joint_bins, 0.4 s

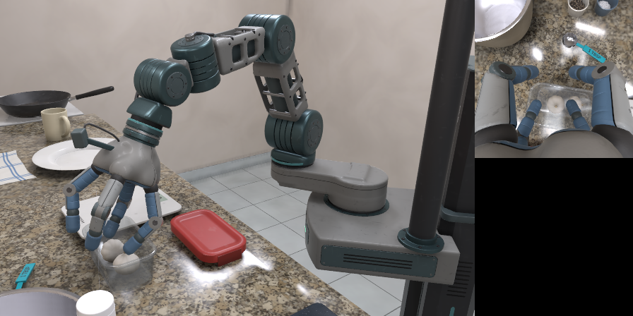R joints 12 -76 23 84 6 43 139, 488 447 95, 29 41 -86, 22 -91 -36, 75, tips 0 -47 157, 47 0 157, 0 46 157, -47 0 157. Torso joints 538. Camera 161 985 452, 18 -92 -36, -98 -20 0

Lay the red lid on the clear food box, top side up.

154 125 109 144 67 114 169 255 128 99 128 157 128 128 128 158 128 98 128 128 128
